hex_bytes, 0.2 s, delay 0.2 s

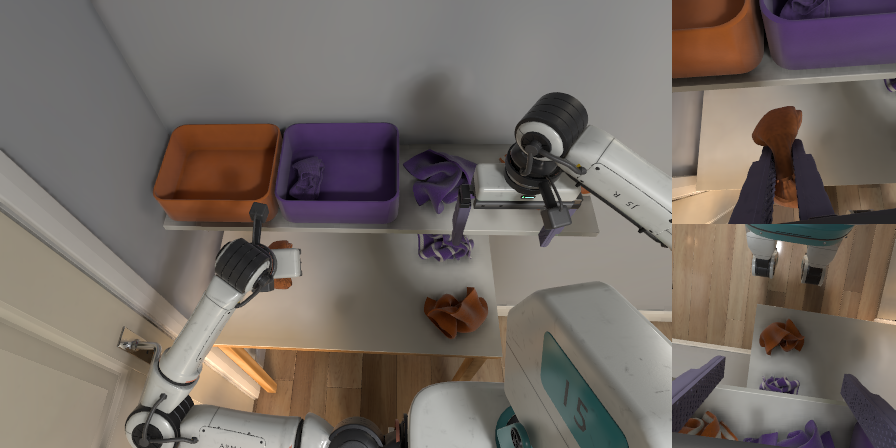R 212 669 363, 0 100 0, -100 0 6, 128. L -183 803 394, 0 90 44, 100 -1 2, 18. Base. Camera 1923, -7 86 51, 100 8 0

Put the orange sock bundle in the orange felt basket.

8008008008008008000008E37AA6CC8158367F1DE4800800800
